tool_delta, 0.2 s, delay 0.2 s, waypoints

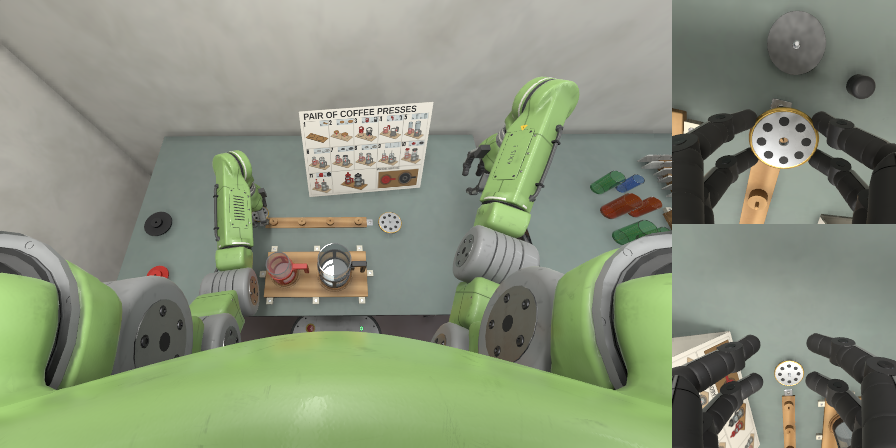R 373 595 391, -1 100 0, 0 0 -100, 37, tips 18 -27 146, 18 27 146, -18 27 146, -18 -27 146. L -257 788 388, 0 100 0, -22 0 98, 43, tips 18 30 146, 18 -30 146, -18 -30 146, -18 29 146. Base. Head 0 66. Camera 856, 0 91 41, 100 0 0

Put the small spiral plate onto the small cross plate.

R500500500499501499499i500500500m500500500r500500500 L548519494500501466486t500492498i500511497m500512497r501489497 B500500500 E500500
